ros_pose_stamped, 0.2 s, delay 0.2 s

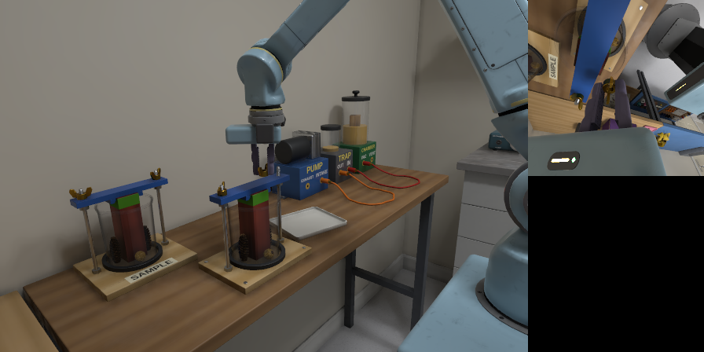R 511 89 220, 1 1 -100, -78 -63 -1, 17. Base. Camera 33 588 406, 67 -69 -28, -72 -69 -4
pose: {position: {x: 0.5110, y: 0.0895, z: 0.2205}, orientation: {x: -0.902, y: 0.432, z: -0.002, w: 0.004}}
gripper: {position: 0.0167}
base: {forward: 0.0000, left: 0.0000, turn_left: 0.000}

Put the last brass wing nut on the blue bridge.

pose: {position: {x: 0.5394, y: 0.0216, z: 0.2292}, orientation: {x: -0.867, y: 0.498, z: -0.002, w: 0.002}}
gripper: {position: 0.0110}
base: {forward: 0.0001, left: -0.0001, turn_left: 0.000}
